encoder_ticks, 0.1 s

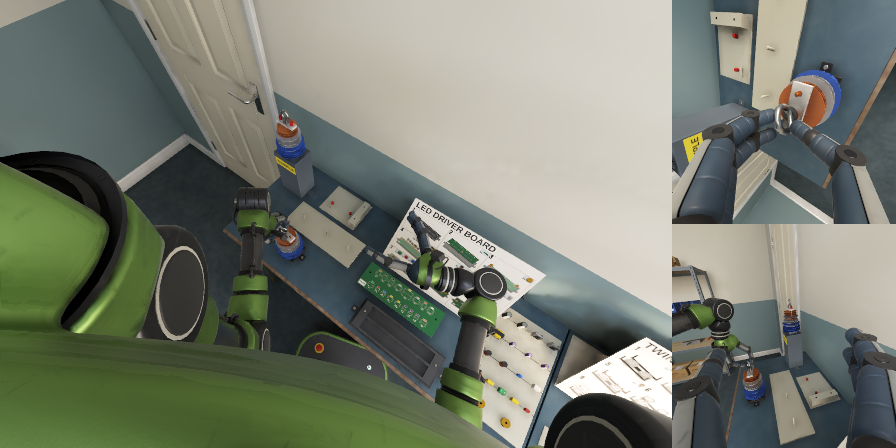R joints 4 -16 110 91 -102 4, 418 -12 398, 53 85 0, 85 -53 0, 126, tips 0 -75 146, 12 74 147, -12 74 147. L joints 23 -9 107 -7 -108 -37, 423 337 186, 46 -11 -88, -86 20 -47, 14, tips 0 15 145, 12 -16 147, -12 -15 146. Torso joints 839. Camera 92 22 1025, 43 15 -89, 33 -94 0
2090,1869,3300,3082,891,2097,126,0,-75,146,12,74,147,-12,74,147,2306,1949,3265,1967,823,1625,14,0,15,145,12,-16,147,-12,-15,146,839

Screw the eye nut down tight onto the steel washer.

2091,1869,3300,3082,891,2097,126,0,-75,146,12,74,147,-12,74,147,2306,1949,3265,1967,821,1628,11,0,14,145,12,-12,146,-12,-15,146,839
